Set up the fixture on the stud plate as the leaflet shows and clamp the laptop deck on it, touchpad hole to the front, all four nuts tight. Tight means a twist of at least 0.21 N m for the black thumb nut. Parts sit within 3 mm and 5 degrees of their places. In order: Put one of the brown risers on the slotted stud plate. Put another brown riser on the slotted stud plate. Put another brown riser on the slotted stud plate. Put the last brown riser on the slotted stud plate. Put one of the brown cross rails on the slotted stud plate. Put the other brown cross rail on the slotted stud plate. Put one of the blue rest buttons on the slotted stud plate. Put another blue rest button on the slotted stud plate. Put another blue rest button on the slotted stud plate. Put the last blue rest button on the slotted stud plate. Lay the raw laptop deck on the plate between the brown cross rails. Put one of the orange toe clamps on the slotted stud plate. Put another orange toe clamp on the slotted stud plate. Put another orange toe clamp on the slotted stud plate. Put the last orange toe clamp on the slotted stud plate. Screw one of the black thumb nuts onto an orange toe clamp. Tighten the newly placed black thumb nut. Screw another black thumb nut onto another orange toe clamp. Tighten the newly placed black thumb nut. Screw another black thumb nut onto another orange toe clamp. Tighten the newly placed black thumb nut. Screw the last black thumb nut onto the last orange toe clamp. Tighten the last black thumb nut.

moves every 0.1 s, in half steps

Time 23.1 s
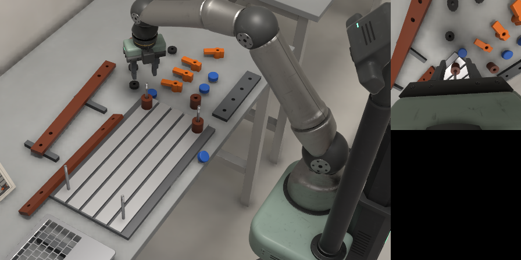C547 R479818605497600507595501533049e545728547

R479510598513496505500
R479512598513496505500
R479514598513498505500
R480514596515498506500
R480512596515496506500
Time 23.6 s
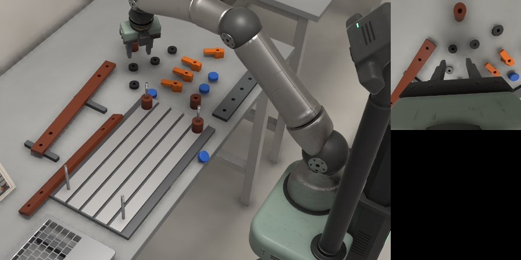C547 R473821633492598519593501536049e538739559

R479512598513496505500
R478516595513496505500
R479518592513496505500
R483522576511498505500
R489528553509498504500
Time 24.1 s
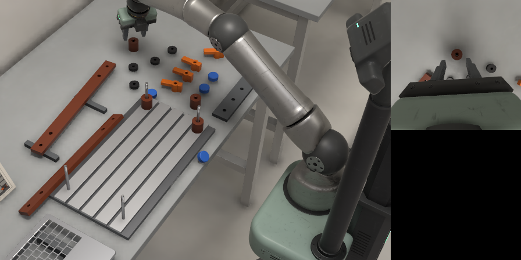C547 R468826658488595529592500539049e533754573

R493520527
R498508510
hold
R500502498
hold
